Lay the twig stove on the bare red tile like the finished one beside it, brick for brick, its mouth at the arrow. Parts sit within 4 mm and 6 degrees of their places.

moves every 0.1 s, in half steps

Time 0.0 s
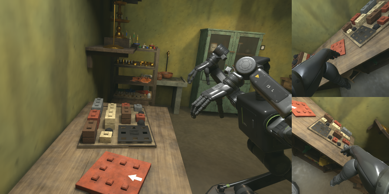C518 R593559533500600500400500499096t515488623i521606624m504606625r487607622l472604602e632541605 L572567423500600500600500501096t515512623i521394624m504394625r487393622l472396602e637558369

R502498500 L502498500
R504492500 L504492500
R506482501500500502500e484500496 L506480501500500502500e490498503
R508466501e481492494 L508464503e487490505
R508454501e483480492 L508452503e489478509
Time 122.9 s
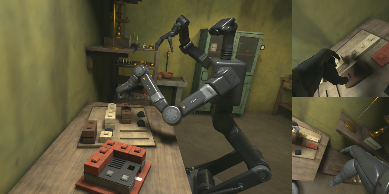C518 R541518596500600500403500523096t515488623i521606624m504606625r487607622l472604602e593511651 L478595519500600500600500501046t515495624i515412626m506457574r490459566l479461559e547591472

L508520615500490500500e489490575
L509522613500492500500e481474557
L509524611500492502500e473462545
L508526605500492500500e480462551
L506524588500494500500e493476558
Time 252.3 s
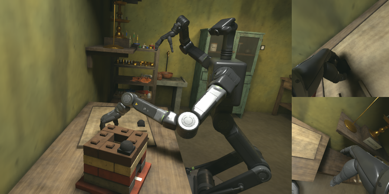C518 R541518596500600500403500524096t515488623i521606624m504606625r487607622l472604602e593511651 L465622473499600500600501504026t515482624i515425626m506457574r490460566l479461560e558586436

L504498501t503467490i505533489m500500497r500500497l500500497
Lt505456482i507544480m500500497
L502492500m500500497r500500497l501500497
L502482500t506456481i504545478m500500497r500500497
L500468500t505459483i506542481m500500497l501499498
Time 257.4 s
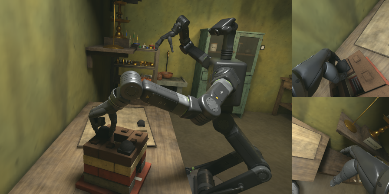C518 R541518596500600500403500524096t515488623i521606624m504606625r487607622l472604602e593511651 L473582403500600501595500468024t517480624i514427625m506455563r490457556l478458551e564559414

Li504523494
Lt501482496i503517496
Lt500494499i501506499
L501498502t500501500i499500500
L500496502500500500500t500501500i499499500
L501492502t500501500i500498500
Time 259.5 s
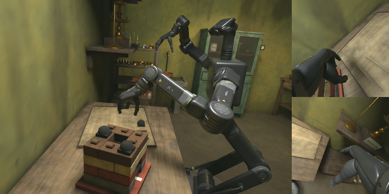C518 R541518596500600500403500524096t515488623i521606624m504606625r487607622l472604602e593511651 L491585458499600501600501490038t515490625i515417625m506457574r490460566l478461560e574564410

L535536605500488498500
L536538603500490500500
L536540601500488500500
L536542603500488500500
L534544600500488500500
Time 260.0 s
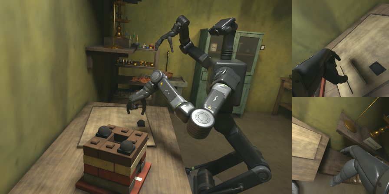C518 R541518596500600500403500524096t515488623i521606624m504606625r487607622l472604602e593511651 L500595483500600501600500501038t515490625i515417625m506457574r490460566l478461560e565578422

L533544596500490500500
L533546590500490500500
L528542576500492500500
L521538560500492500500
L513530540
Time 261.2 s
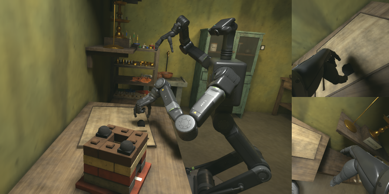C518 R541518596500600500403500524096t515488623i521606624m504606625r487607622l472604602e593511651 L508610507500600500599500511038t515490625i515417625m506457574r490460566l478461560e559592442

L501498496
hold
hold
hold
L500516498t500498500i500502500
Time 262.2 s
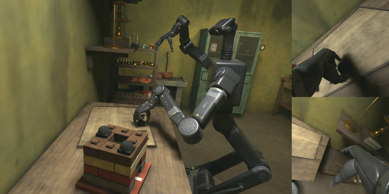C518 R541518596500600500403500524096t515488623i521606624m504606625r487607622l472604602e593511651 L508620507500600500599500511036t515488625i515418625m506457574r490460566l478461560e563595440

L502514500
L500506500
hold
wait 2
L502500499t500494500i500506500
Lt500489500i500511500
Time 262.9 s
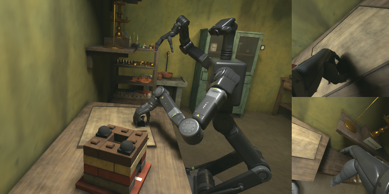C518 R541518596500600500403500524096t515488623i521606624m504606625r487607622l472604602e593511651 L508622507500600500599500511034t515487625i515420625m506457574r490460566l478461560e564595439

L502500500t501494500i501506500
L502500500t502479496i502520496m500500498r500500498l501499498
Lt504463487i505535487m500500497r500500497
L500498500t505455481i506542481m500500497l501500497
L500496500t505457482i503542480m500500497r500500497l500500498
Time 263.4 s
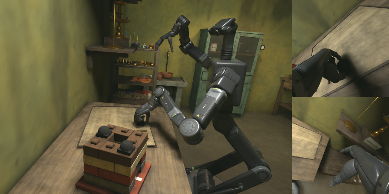C518 R541518596500600500403500524096t515488623i521606624m504606625r487607622l472604602e593511651 L508622506500600500599500511021t513478624i522427626m506457571r490460563l479460557e564595439

L500494500t508457481i500544478m500500497r500500497l500500498
L502484500t509459483i503542481m500500497r500500497l500500498e490490498
L502476500t508465487i504538486m500500497r500500497l501499498
L500462498t506469489i503534488m500500497l501499498
L500454498t505472491i503531490m500500497r500499497l500499498
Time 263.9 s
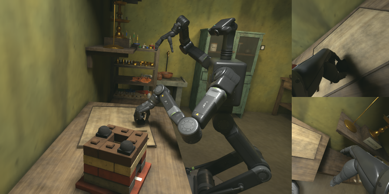C518 R541518596500600500403500524096t515488623i521606624m504606625r487607622l472604602e593511651 L508618507500600500599500511022t517478624i514426625m506457566r491460559l479460554e562594439

L502458500t502476493i505526493m500500497l500500498
L502470500t500479494i504523494m500499498l500500498
L502486500499502498500t499481495i503522495r499499499l500499499
Lt500479495i503524494m500499499l500499499
L500496500500500500500t501474493i504529492r499498499
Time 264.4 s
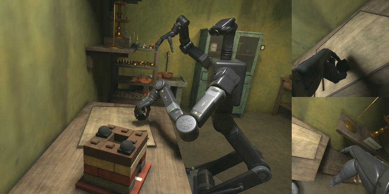C518 R541518596500600500403500524096t515488623i521606624m504606625r487607622l472604602e593511651 L508612506501600500600500510024t516479624i515426625m506456563r490458556l478459551e560592440

Lt502471491i504530490
Lt502469490i503530490
B499504500
Li505529491 B497513501
Lt501471491i505528491 B496522502
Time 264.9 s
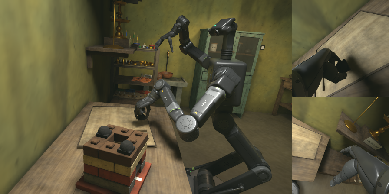C518 R541519595500600499403500524096t515488623i521606624m504606625r487607622l472604602e593511649 L508612505500600499599500510023t516480624i514427625m506455563r490457556l478458551e560592438

B496523502
Lt501473492i503526492 B497514501
hold
hold
hold
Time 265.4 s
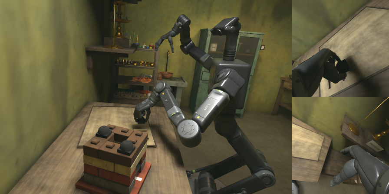C518 R540518587500600500403500523096t515488623i521606624m504606625r487607622l472604602e592512642 L508612497500600500599500511024t515480624i515427625m506455563r490457556l478458551e560592432

Lt502474493
Lt501474493
Li504525493
hold
hold
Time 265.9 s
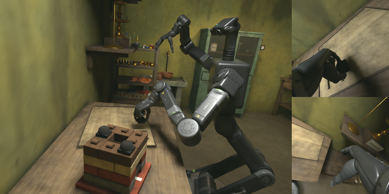C518 R540518587500600500403500523096t515488623i521606624m504606625r487607622l472604602e592511642 L508612497500600500599500511024t514480624i516427625m506455563r490457556l478458551e560592431

Li502526492
Lt503473492i502527491
hold
L500486498
L497474493i504526492
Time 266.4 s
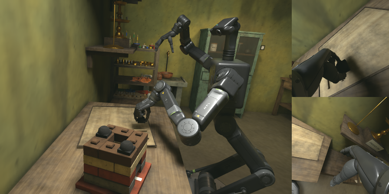C518 R540518587500600500403500523096t515488623i521606624m504606625r487607622l472604602e592511642 L508611497500600500599500511024t514480624i514427625m506455563r490457556l478458551e560592431

L491460479500502500500
L482452463500506500500
L471444440500510500500
L465442422500512500500
L462442407500512500500
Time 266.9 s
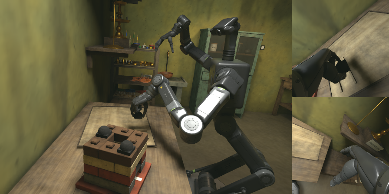C518 R540518587500600500403500523096t515488623i521606624m504606625r487607622l472604602e592511642 L502600486500600500600500505024t514480624i515427625m506455563r490457556l478458551e560584423

L466444401500512500500
L472448399500514500500
L478452394500514502500
L484454392500514502500
L491456391500514500500
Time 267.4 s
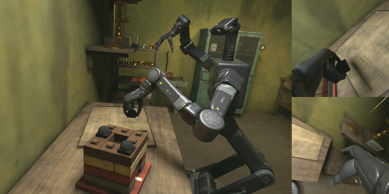C518 R540518587500600500403500523096t515488623i521606624m504606625r487607622l472604602e592511642 L495587460500600500600500493024t514480624i515427625m506455563r490457556l478458551e570570406

L499458389500516500500e569418436
L508460389500516500500e576408440
L512464406500514500500e563436459
L514470423500510500500e541492483
L516476432500508500500
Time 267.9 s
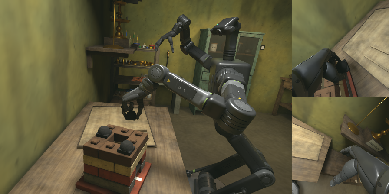C518 R540518587500600500403500523096t515488623i521606624m504606625r487607622l472604602e592511642 L496578434500600500598500480024t514480624i515427625m506455563r490457556l478458551e585555394

L522478423500510500500
L529476410500512500500
L536482410498512500500
L535486422498510500500
L529494447498508500500
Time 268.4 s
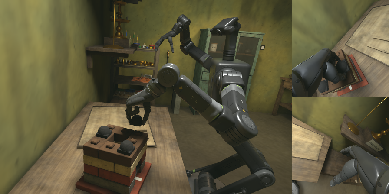C518 R540518587500600500403500523096t515488623i521606624m504606625r487607622l472604602e592511642 L503574413500600500596500471024t514480624i515427625m506455563r490457556l478458551e590567396

L520502468
L510506484
hold
hold
hold
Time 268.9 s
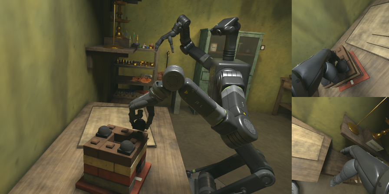C518 R540518587500600500403500523096t515488623i521606624m504606625r487607622l472604602e592512642 L505575408500600500595500469024t514480624i515427625m506455563r490457556l478458551e591570397

hold
L501496502500502500500
L501500502
L498510501
L496518501
L498522501
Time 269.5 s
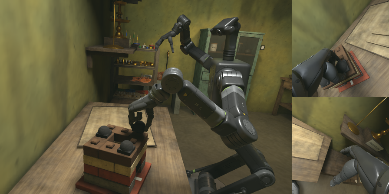C518 R540518587500600500403500523096t515488623i521606624m504606625r487607622l472604602e592512642 L505578408500600500595500469024t514480624i515427625m506455563r490457556l478458551e591571397

L500520500
L500516500
L500510502
L501506502
L501504502
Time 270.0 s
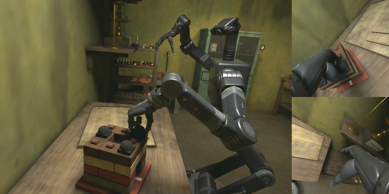C518 R540518587500600500403500523096t515488623i521606624m504606625r487607622l472604602e592512642 L505582408500600500595500468024t514480624i515427625m506455563r490457556l478458551e592574398

hold
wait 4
L501496504
hold
L501496504
hold
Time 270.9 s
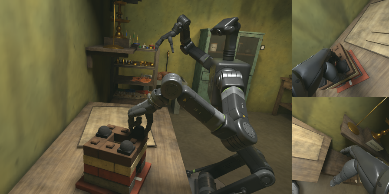C518 R540518587500600500403500523096t515488623i521606624m504606625r487607622l472604602e592512642 L505582408500600500595500469024t514480624i515427625m506455563r490457556l478458551e593574398

hold
Lt503476494i504523494
L500496502t501489498i501511498
L500494502t500501500i499500500
L501492502t500501500i499499500
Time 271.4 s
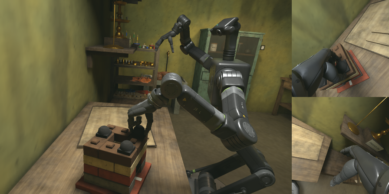C518 R540518587500600500403500523096t515488623i521606624m504606625r487607622l472604602e592512642 L505582409500600500595500469027t514482624i514426625m506455563r490457556l478458551e592574398

L501488502t500501500i500498500
L503480505t500501500i500498500
L509466514t500503500i500497500
L516456526t500509500i500491500m500501505r500502504l500500503
L526450545t501510500i501490500m500502507r500501504l500501503
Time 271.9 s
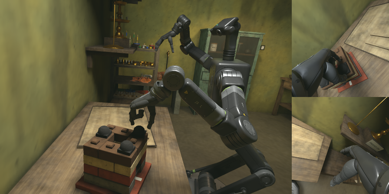C518 R540518587500600500403500523096t515488623i521606624m504606625r487607622l472604602e592512642 L507575412500600500595500469036t514488624i514418625m506456566r490459558l478459553e592571397

L535450560m500502507r500502507l501502506
L542452574m500500506l500501503
L547456581t500501500m500499504r500500504l500500503
L549466581m500499503r500500502l500500502
L546474577r500500502
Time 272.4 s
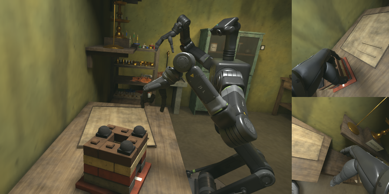C518 R540518587500600500403500523096t515488623i521606624m504606625r487607622l472604602e592511642 L518564431500600500595500469043t515493624i515414625m506457574r490460565l478460558e591569397

L540484565
L531492552r500500501l501500501e501492496
L522502538e505498497
L513508524l501501501
L505506512
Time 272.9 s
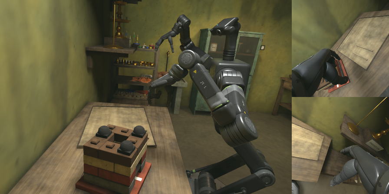C518 R540518587500600500403500523096t515488623i521606624m504606625r487607622l472604602e592511642 L524564441500600500595500469043t515493624i515414625m506457574r490460566l479461559e591568396

hold
hold
hold
hold
hold
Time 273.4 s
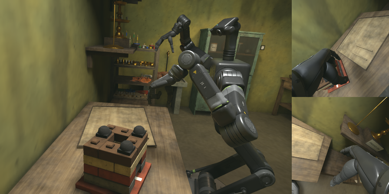C518 R540518587500600500403500523096t515488623i521606624m504606625r487607622l472604602e592511642 L524564441500600500595500469043t515493624i515414625m506457574r490460566l479461560e591569396

hold
hold
hold
hold
hold
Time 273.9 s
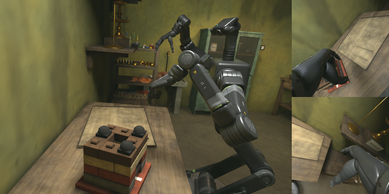C518 R540518587500600500403500523096t515488623i521606624m504606625r487607622l472604602e592511642 L524564441500600500595500469043t515493624i515414625m506457574r490460566l479461560e591569396

done
